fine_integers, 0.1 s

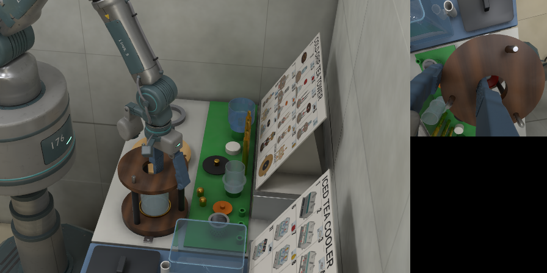R 521 -58 161, 1 0 -100, -98 22 -1, 67. Base. Camera 1070 -1076 1213, -30 72 -63, 92 40 2
52128,-5765,16099,-19628,24486,-141,6688,0,0,0

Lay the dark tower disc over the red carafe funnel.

52119,-5769,16080,-19639,24512,-108,8188,3,7,0
